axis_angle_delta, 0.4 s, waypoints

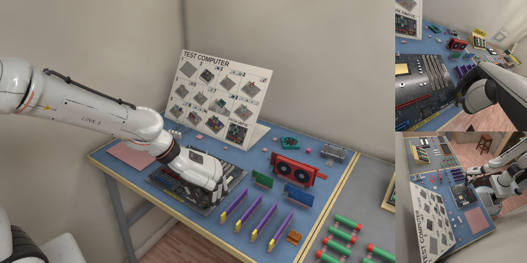R 515 8 50, 0 0 -100, 79 -62 0, 11, tips 21 49 177, 34 81 178, 9 82 178, -14 57 94, -30 55 85. Base. Camera 165 -453 667, 49 67 -56, 79 -61 -4

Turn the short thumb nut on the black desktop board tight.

position: 0.2 0.0 -0.1; rotation: 0.00 0.01 -1.00 45.7; gripper: 0.0; thumb: 0.2 2.0 -0.6; index: -0.2 -0.9 -0.3; middle: -0.1 -0.9 -0.4; ring: 0.0 0.0 -0.6; little: 0.1 0.1 -0.6
